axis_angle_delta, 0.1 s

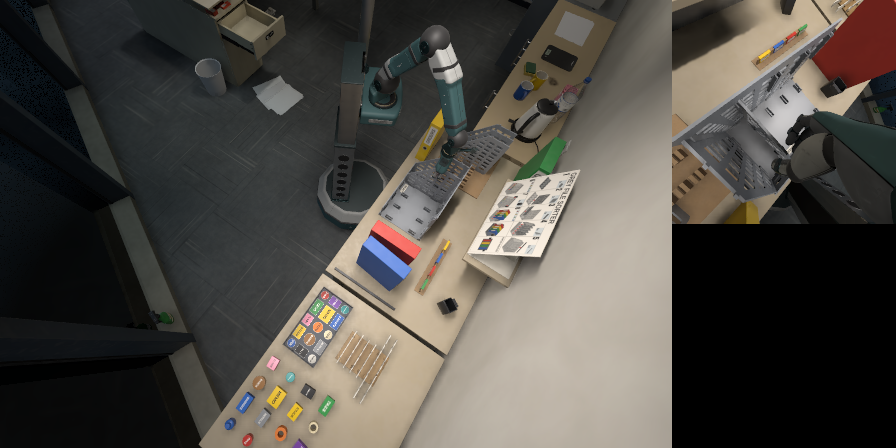R 365 -291 1055, 25 55 -79, -35 -71 -61, 15, tips 16 44 123, 23 73 99, 4 75 105. Base. Camera -101 -1117 2286, -1 37 -93, 100 9 3

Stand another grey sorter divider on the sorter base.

position: 1.1 1.0 3.2; rotation: 0.00 0.00 -1.00 0.5; gripper: 1.5; thumb: 0.0 0.0 0.0; index: 0.0 0.1 0.0; middle: 0.0 0.1 0.0
base: 0.0 0.0 0.0
